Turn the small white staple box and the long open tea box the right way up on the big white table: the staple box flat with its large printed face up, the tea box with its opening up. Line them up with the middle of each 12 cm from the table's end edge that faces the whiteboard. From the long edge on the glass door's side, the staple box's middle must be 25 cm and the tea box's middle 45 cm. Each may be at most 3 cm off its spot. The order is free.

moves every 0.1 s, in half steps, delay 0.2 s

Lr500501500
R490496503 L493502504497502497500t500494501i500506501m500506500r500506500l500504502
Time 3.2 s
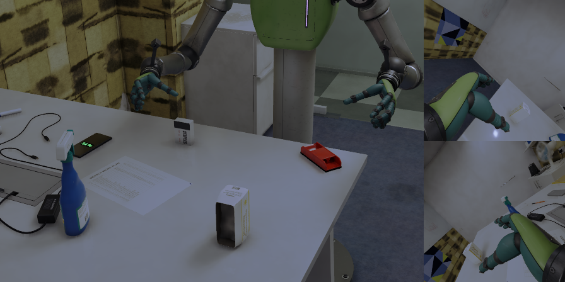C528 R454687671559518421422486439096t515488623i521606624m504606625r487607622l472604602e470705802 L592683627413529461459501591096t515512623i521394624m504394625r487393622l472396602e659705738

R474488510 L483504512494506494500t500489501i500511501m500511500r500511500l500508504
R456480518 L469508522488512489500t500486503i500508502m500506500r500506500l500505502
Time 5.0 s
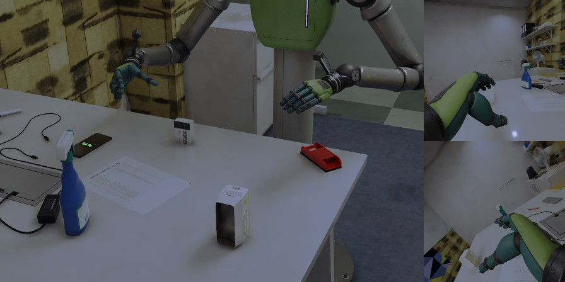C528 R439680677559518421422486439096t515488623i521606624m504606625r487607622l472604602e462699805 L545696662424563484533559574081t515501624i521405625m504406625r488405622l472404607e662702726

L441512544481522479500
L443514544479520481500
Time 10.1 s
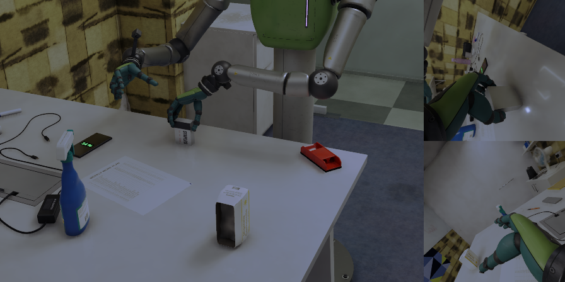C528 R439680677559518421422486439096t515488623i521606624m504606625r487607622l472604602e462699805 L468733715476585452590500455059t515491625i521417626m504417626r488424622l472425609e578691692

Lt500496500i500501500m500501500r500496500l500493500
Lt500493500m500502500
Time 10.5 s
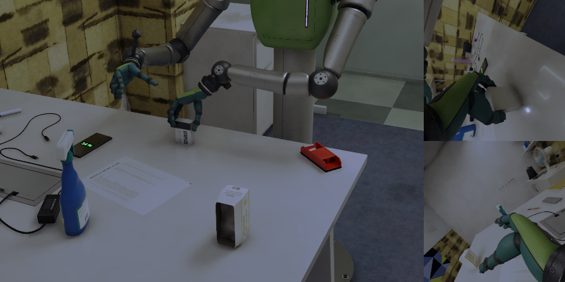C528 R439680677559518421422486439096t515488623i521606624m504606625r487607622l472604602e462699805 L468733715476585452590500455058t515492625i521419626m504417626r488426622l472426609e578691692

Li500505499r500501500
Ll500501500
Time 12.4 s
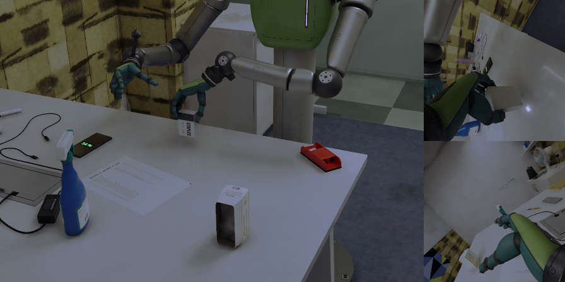C528 R439680677559518421422486439096t515488623i521606624m504606625r487607622l472604602e462699805 L473724711476585452590500455056t515490624i521419625m504419625r488424622l472422609e583688686

L569490427e578482450
L572490424e584480454
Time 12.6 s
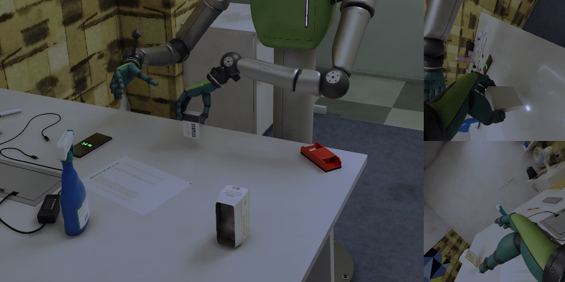C528 R439680677559518421422486439096t515488623i521606624m504606625r487607622l472604602e462699805 L479723704476585452590500455056t515490624i521419625m504419625r488424622l472422609e589687681

L574492422e587476457
L574494422e589472463
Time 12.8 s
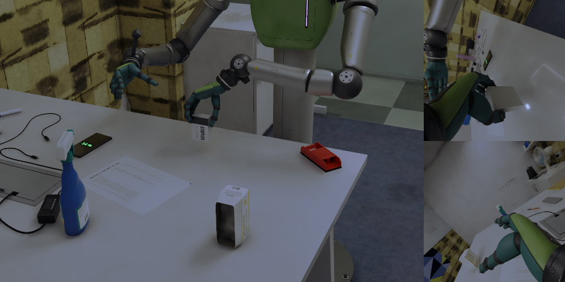C528 R439680677559518421422486439096t515488623i521606624m504606625r487607622l472604602e462699805 L487722696476585452590500455056t515490624i521419625m504419625r488424622l472422609e599684676

L574494422e588468468
L574496422e588464472
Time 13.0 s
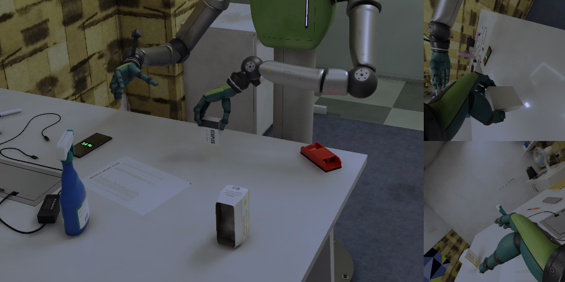C528 R439680677559518421422486439096t515488623i521606624m504606625r487607622l472604602e462699805 L496722688476585453589500455056t515490624i521419625m504419625r488424622l472422609e608681672

L574498422e586462479
L574498422e583460484
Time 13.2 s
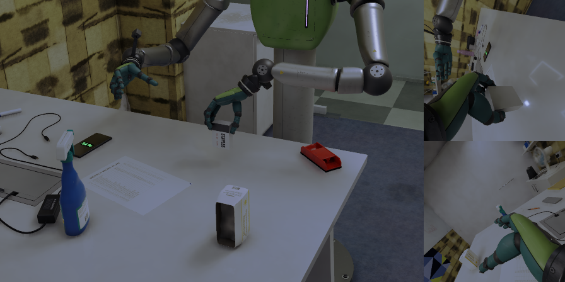C528 R439680677559518421422486439096t515488623i521606624m504606625r487607622l472604602e462699805 L504721679476585453589500455056t515490624i521419625m504419625r488424622l472422609e618678669

L574502422e580456487
L574502424e575454491
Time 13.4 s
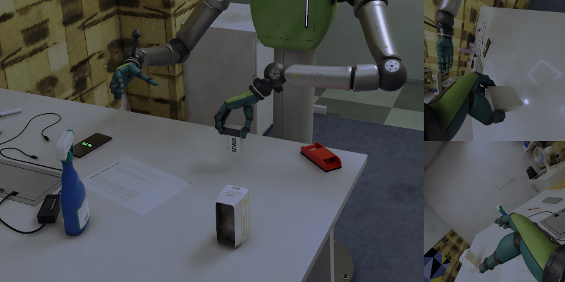C528 R439680677559518421422486439096t515488623i521606624m504606625r487607622l472604602e462699805 L512721671476585453590500455056t515490624i521419625m504419625r488424622l472422609e628673668

L576504421e572454496
L574504422e565452498
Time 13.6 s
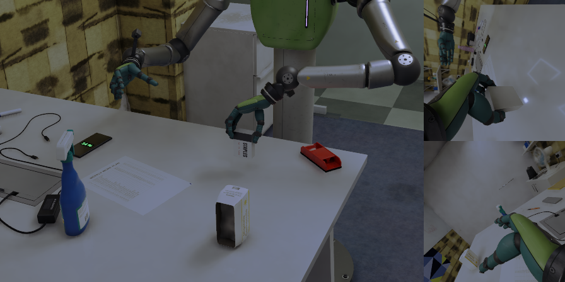C528 R439680677559518421422486439096t515488623i521606624m504606625r487607622l472604602e462699805 L520722662476585453589500455056t515490624i521419625m504419625r488424622l472422609e636668667

L572506422e559452500
L574506422e553452502
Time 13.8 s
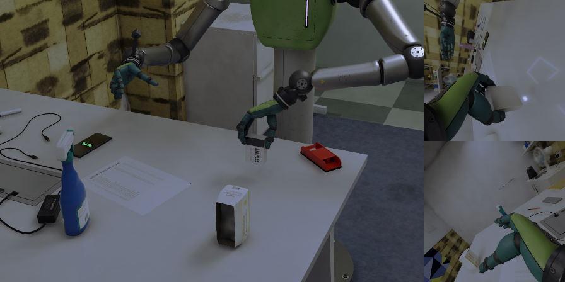C528 R439680677559518421422486439096t515488623i521606624m504606625r487607622l472604602e462699805 L529722654477585453590500455056t515490624i521419625m504419625r488424622l472422609e643663666

L576506421e547456504
L572506422e540464506
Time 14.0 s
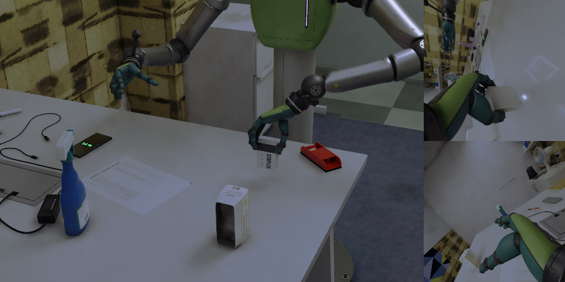C528 R439680677559518421422486439096t515488623i521606624m504606625r487607622l472604602e462699805 L537723645477585453590500455056t515490624i521419625m504419625r488424622l472422609e649658667

L567506428498498501500e535476510
L558506439
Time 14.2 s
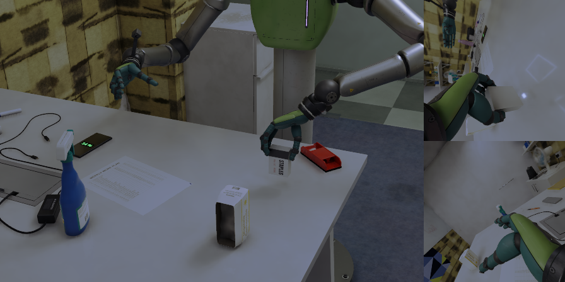C528 R439680677559518421422486439096t515488623i521606624m504606625r487607622l472604602e462699805 L545724637477585453590500456056t515490624i521419625m504419625r488424622l472422609e654654667

L543520457
L524536476
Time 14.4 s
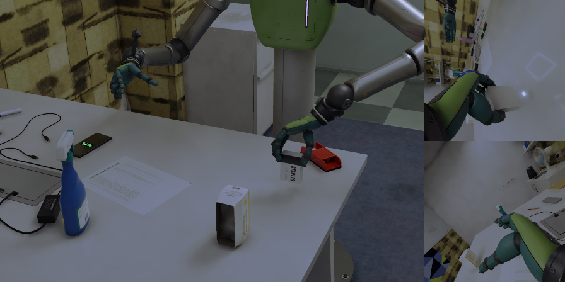C528 R439680677559518421422486439096t515488623i521606624m504606625r487607622l472604602e462699805 L551724630477585452590500456056t515490624i521419625m504419625r488424622l472422609e657653669

L509540489
L501536497
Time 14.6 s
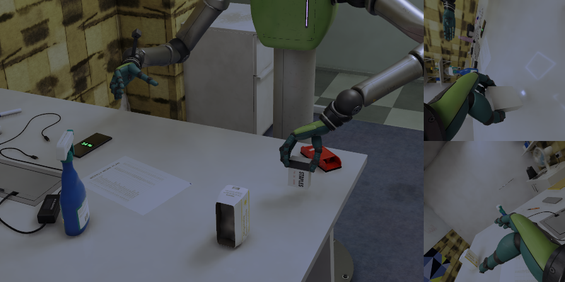C528 R439680677559518421422486439096t515488623i521606624m504606625r487607622l472604602e462699805 L554728627477585452590500456056t515490624i521419625m504419625r488424622l472422609e657655670

L501526504
L503516510
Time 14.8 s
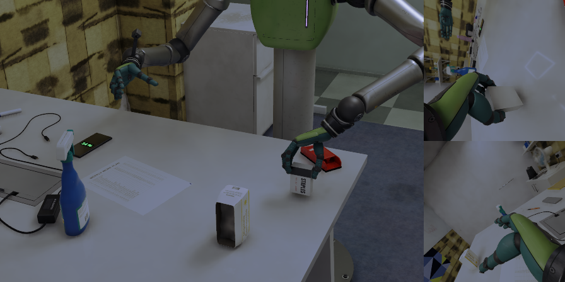C528 R439680677559518421422486439096t515488623i521606624m504606625r487607622l472604602e462699805 L555732626477585452590500456056t515490624i521419625m504419625r488424622l472422609e656657670

L509508514498500501500
L511502520496500501500
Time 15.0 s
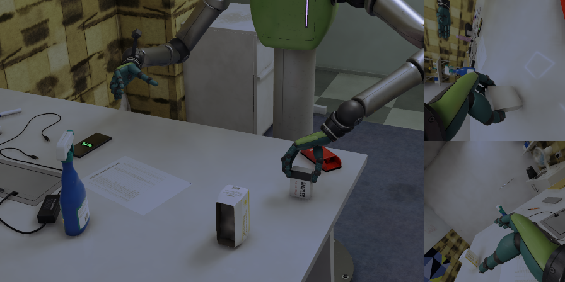C528 R439680677559518421422486439096t515488623i521606624m504606625r487607622l472604602e462699805 L555734627477585452590500456056t515490624i521419625m504419625r488424622l472422609e656658670

L516504531496500501500e521488508
L519506538494500502500t502494500i500503500m500502500
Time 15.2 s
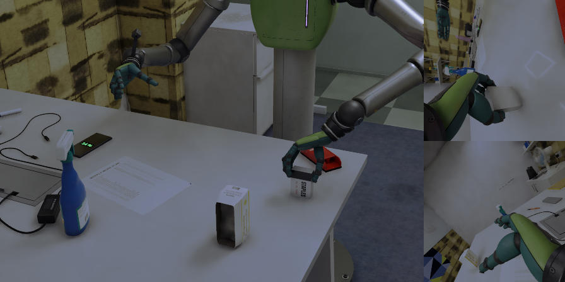C528 R439680677559518421422486439096t515488623i521606624m504606625r487607622l472604602e462699805 L556734629476584451590500456056t514490624i521419625m504419625r488424622l472422609e658658671

L522514541494500502500
L522524543495500504500
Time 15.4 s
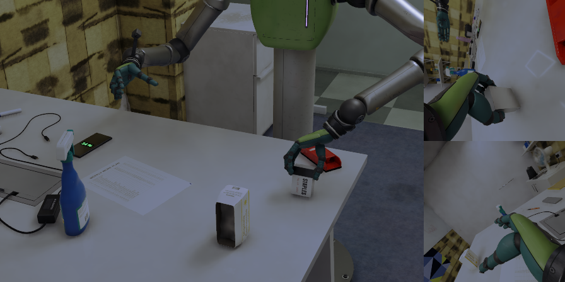C528 R439680677559518421422486439096t515488623i521606624m504606625r487607622l472604602e462699805 L558734633475582449590500456056t514490624i521419625m504419625r488424622l472422609e661656672

L519534540495500504500
L517538532494500502500
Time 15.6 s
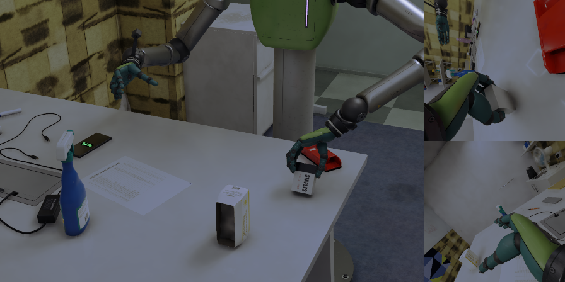C528 R439680677559518421422486439096t515488623i521606624m504606625r487607622l472604602e462699805 L560736638474581447590500456056t515490624i521419625m504418625r488424622l472422609e664657675

L512534524494500502500
L507528517495500504500
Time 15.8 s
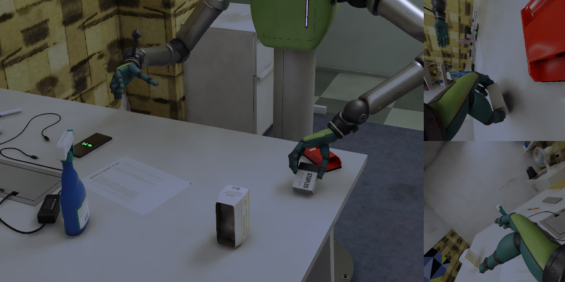C528 R439680677559518421422486439096t515488623i521606624m504606625r487607622l472604602e462699805 L562740641474580446590500456056t516490624i521419625m504418625r488424622l472422609e666659677

L506518511t500497500i500502500m500501500
Lt500501500i500499500m500499500
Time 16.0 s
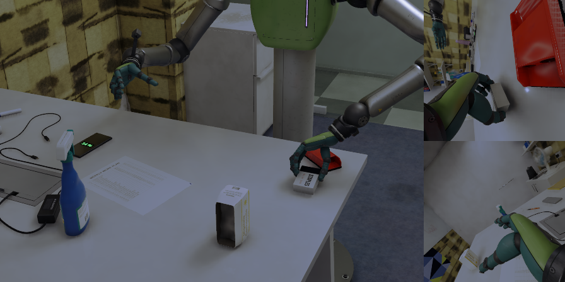C528 R439680677559518421422486439096t515488623i521606624m504606625r487607622l472604602e462699805 L563744643473578444590500456056t516490624i521419625m504418625r488424622l472422609e667662679

L500498500r500499500l500499500
L500496500t500502500i500498500m500498500r500498500l500498500
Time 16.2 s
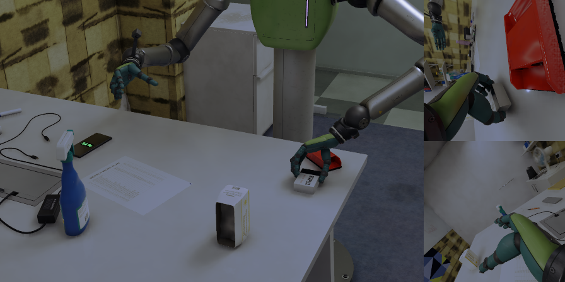C528 R439680677559518421422486439096t515488623i521606624m504606625r487607622l472604602e462699805 L563744644472578444590500456057t516491624i521418625m504418625r488424622l472422609e667662679

Lt500502500i500498500m500497500r500497500l500497500
L500498500t500504500i500496500m500496500r500496500l500496500
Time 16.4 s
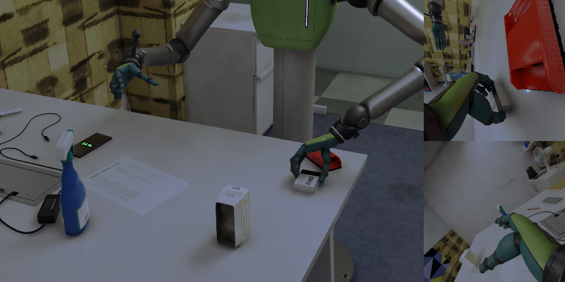C528 R439680677559518421422486439096t515488623i521606624m504606625r487607622l472604602e462699805 L563744644472578444590500456059t516492624i521417625m504417625r488423622l472422609e667662679

Lt499508500i500491500m500491500r500486500l501490500
Lt499509500i500490500m500490500r500483500l501486498
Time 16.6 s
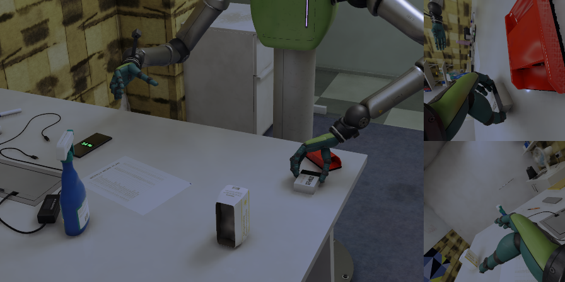C528 R439680677559518421422486439096t515488623i521606624m504606625r487607622l472604602e462699805 L563744644472578444590500456063t516493624i521416625m504415625r488421622l472419609e667662679

Lt499506500i500492500l501490498
Ll500493498
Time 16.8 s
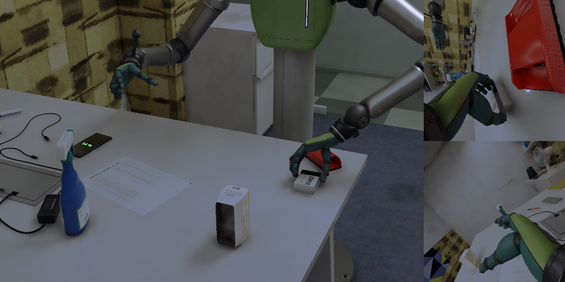C528 R439680677559518421422486439096t515488623i521606624m504606625r487607622l472604602e462699805 L563744644472578444590500456075t515499624i521409625m504409625r488411622l472410609e667662679

Li500499500m500499500r500499500
L501488502t500503500i500497500m500497500r500497500l499495498
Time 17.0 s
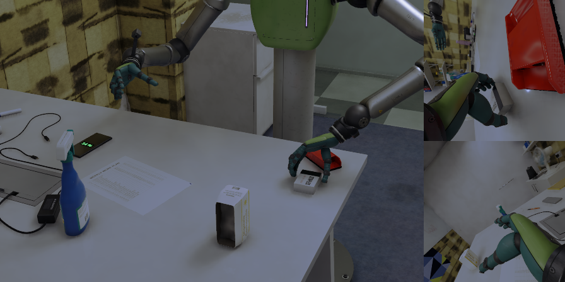C528 R439680677559518421422486439096t515488623i521606624m504606625r487607622l472604602e462699805 L563744644472578444590500456081t515501624i521406625m504405625r488405622l473406607e667662679

L504470505
L499456503498502501500l500498499
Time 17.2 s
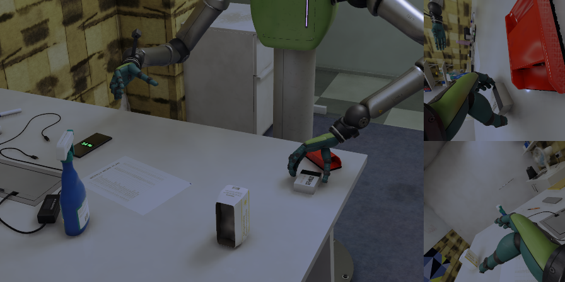C528 R439680677559518421422486439096t515488623i521606624m504606625r487607622l472604602e462699805 L563743644472578444590500456082t515502624i521405625m504405625r488404622l472404606e667662680

L490448495
L477448480498500501500
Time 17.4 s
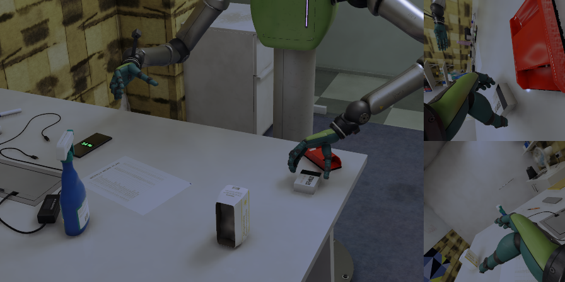C528 R439680677559518421422486439096t515488623i521606624m504606625r487607622l472604602e462699805 L563738644472578443590500456087t515504624i521403625m504403625r488402622l472401605e669660680

L461456462496500501500
L447458446495500504500
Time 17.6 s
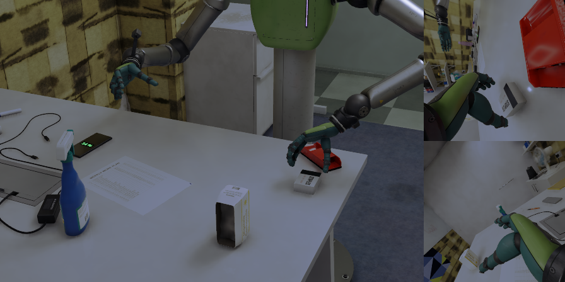C528 R439680677559518421422486439096t515488623i521606624m504606625r487607622l472604602e462699805 L561732642472577443590500456087t515504624i521402625m504403625r488402622l472402605e669658679

L441458439495500504500
L440458437493500504500
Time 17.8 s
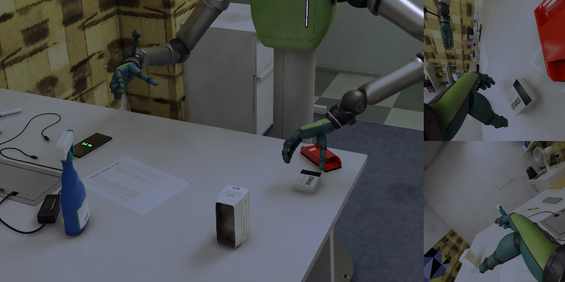C528 R439680677559518421422486439096t515488623i521606624m504606625r487607622l472604602e462699805 L555728636471576441590500456087t515504624i521402625m504403625r488402622l472402605e664658675

L439458435493500504500
L438458436492498502500
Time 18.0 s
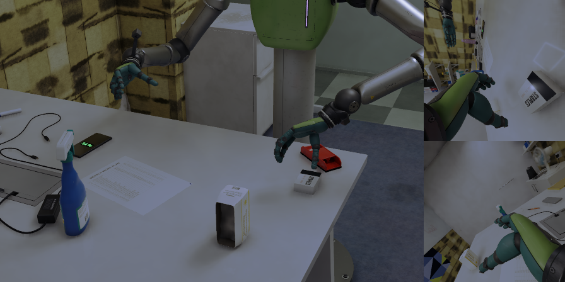C528 R439680677559518421422486439096t515488623i521606624m504606625r487607622l472604602e462699805 L549723629470574440590500456087t515504624i521402625m504403625r488402622l472402605e659657671

L438458436492498502500
L440458437495500504500
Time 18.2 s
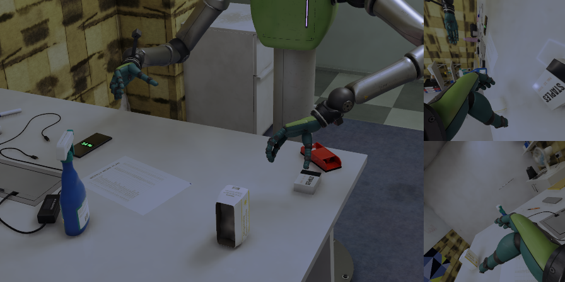C528 R439680677559518421422486439096t515488623i521606624m504606625r487607622l472604602e462699805 L542718622469572438590500456087t515504624i521402625m504403625r488402622l472402605e652657668

L439458435495500504500
L438458436492500502500
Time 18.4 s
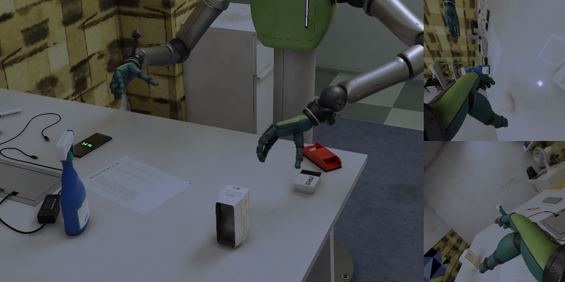C528 R439680677559518421422486439096t515488623i521606624m504606625r487607622l472604602e462699805 L535714615469570436590500456087t515504624i521402625m504403625r488402622l472402605e646656665

L437460434492500502500
L436470432493500504500
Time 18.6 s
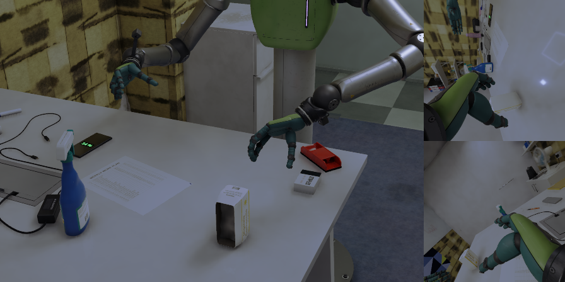C528 R439680677559518421422486439096t515488623i521606624m504606625r487607622l472604602e462699805 L528709608468569435590500456087t515504624i521402625m504403625r488402622l472402605e638655662

L434484431493500504500
L437500434492500502500e406516496
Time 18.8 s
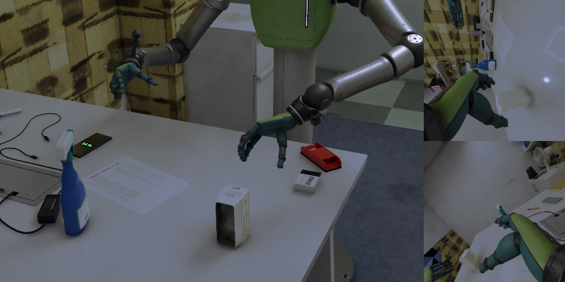C528 R439680677559518421422486439096t515488623i521606624m504606625r487607622l472604602e462699805 L521705600467566433590500456087t515504624i521402625m504403625r488402622l472402605e630656660

L444514438492500502500e407520505
L455520451495498504500
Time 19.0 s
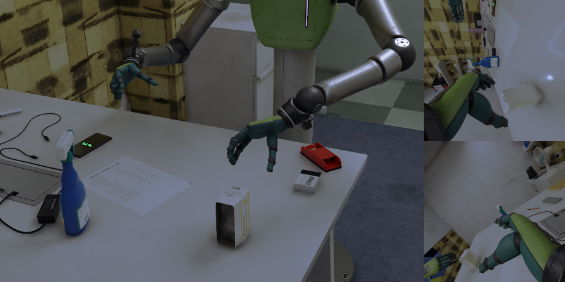C528 R439680677559518421422486439096t515488623i521606624m504606625r487607622l472604602e462699805 L514705592466564431590500456087t515504624i521402625m504403625r488402622l472402605e619658660

L469522468497498503500
L484514482496500501500
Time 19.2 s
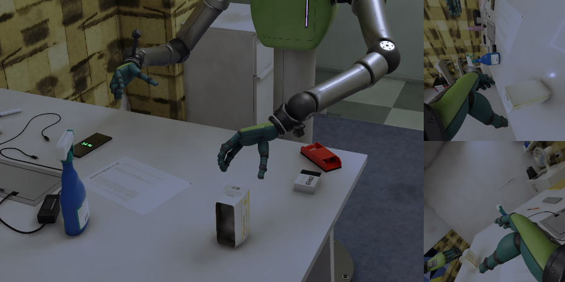C528 R439680677559518421422486439096t515488623i521606624m504606625r487607622l472604602e462699805 L509707587465563430590500456087t515504624i521402625m504403625r488402622l472402605e610660661

L496508493
hold
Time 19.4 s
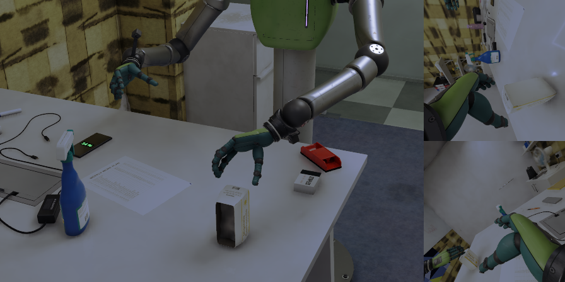C528 R439680677559518421422486439096t515488623i521606624m504606625r487607622l472604602e462699805 L506708585465562430590500456087t515504624i521402625m504403625r488402622l472402605e605662662

hold
L499502498
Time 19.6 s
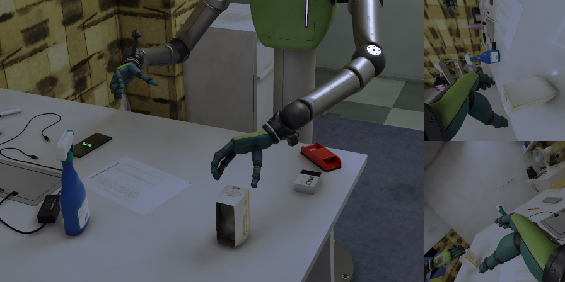C528 R439680677559518421422486439096t515488623i521606624m504606625r487607622l472604602e462699805 L506709584465562429590500456087t515504624i521402625m504403625r488402622l472402605e605662662

L500514494500498500500
L498526488500496500500t500497500i500503500m500503500r500502500l500498499
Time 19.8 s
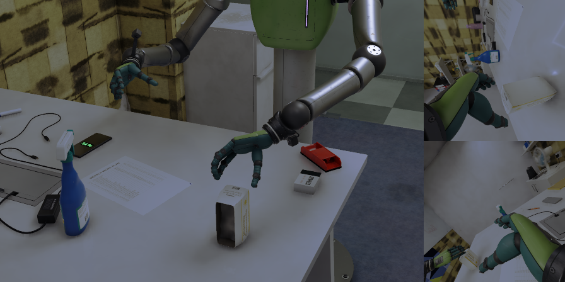C528 R439680677559518421422486439096t515488623i521606624m504606625r487607622l472604602e462699805 L506709584465561429590500456087t515504624i521402625m504403625r488402622l472402605e604662662

L498538486500496500500t500496500i500502500m500501500r500503500l500502501
L496544487500496500500t500493501i500503500m500502500
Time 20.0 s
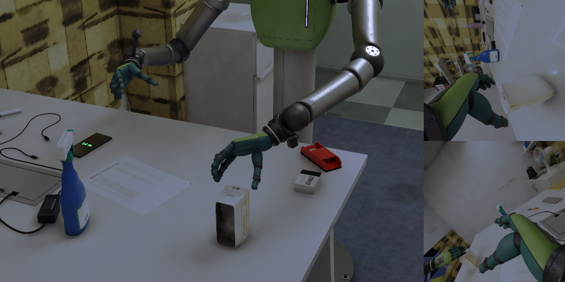C528 R439680677559518421422486439096t515488623i521606624m504606625r487607622l472604602e462699805 L506711583466562429590500457086t515504624i521403625m504403625r488402622l472401605e602663663

L497540490t500499500i500501500l500500501
L498528494m500501500l500502501
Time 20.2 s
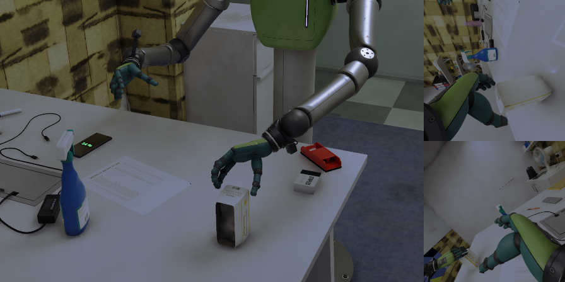C528 R439680677559518421422486439096t515488623i521606624m504606625r487607622l472604602e462699805 L506716582467562429591500458081t515500625i521405625m504404625r488404622l472403606e598665665

L499516498m500501500
hold
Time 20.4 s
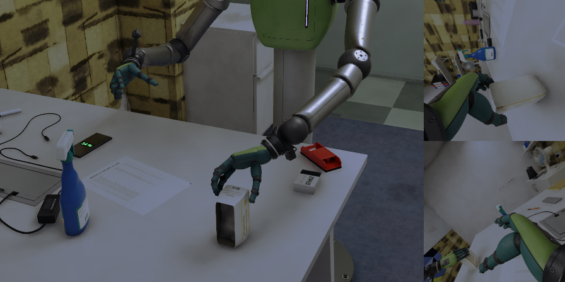C528 R439680677559518421422486439096t515488623i521606624m504606625r487607622l472604602e462699805 L506719581467562428591500458080t515500625i521406625m504405625r488405622l472402606e594666666

hold
L500500500t500498500i500503500m500503500r500502500l500503501
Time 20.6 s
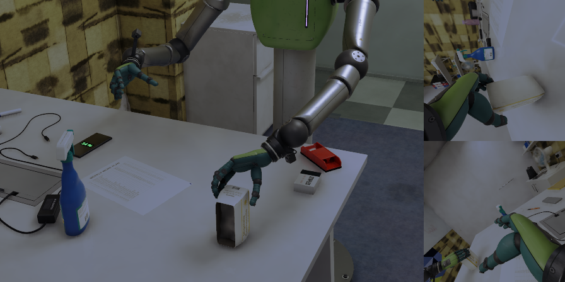C528 R439680677559518421422486439096t515488623i521606624m504606625r487607622l472604602e462699805 L506720581467562428591500459080t515501624i521406625m504405625r488405622l472406607e594667666

Lt500495500i500505500m500505500r500505500l500505502
Li500505500m500505500l500505502
Lt500496500i500505500m500505500r500505500l500504500
